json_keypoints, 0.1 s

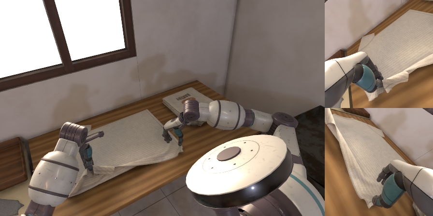R 716 -194 63, -12 -5 -99, 90 41 -13, 51, tips 21 22 153, 30 94 155, 6 93 155. L 735 264 135, -27 2 -96, -96 4 27, 0, tips 20 -46 153, 30 -62 155, 7 -62 153. Base. Camera -66 318 962, 71 -40 -58, -52 -86 -3
{"right": {"points": [730.4, -188.6, 181.9, 684.6, -208.8, 67.3, 748.3, -179.5, 58.5], "thumb": [20.9, 22.1, 153.4], "index": [30.3, 93.6, 155.0], "middle": [5.8, 92.7, 154.8]}, "left": {"points": [767.2, 262.1, 250.2, 725.5, 264.6, 137.3, 744.7, 263.7, 131.9], "thumb": [20.1, -46.3, 153.3], "index": [30.2, -62.2, 154.8], "middle": [7.1, -61.8, 153.3]}, "base": [0.0, 0.0, 0.000]}

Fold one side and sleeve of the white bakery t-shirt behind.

{"right": {"points": [720.5, -189.5, 175.3, 680.5, -210.3, 58.6, 741.9, -176.0, 52.8], "thumb": [20.8, 22.3, 153.4], "index": [30.3, 94.3, 154.8], "middle": [5.4, 92.2, 154.6]}, "left": {"points": [767.5, 262.2, 250.1, 725.7, 264.7, 137.1, 745.0, 263.8, 131.8], "thumb": [25.6, -79.8, 138.6], "index": [28.0, -39.3, 144.0], "middle": [7.1, -53.2, 148.6]}, "base": [0.0, 0.1, 0.000]}
